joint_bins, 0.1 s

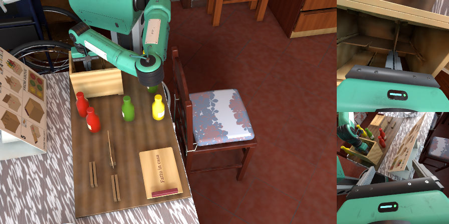R joints 26 64 20 125 -67 94 -13, 427 -343 377, 35 68 -64, 88 -48 -2, 110. L joints 87 19 -95 130 -96 87 142, 341 8 116, 0 0 -100, 50 -86 0, 2. Torso joints 566. Base. Camera 1305 710 1281, -58 -19 -79, -33 94 2

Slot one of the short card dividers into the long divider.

128 128 128 128 128 128 128 255 128 128 128 128 128 128 128 36 128 128 128 128
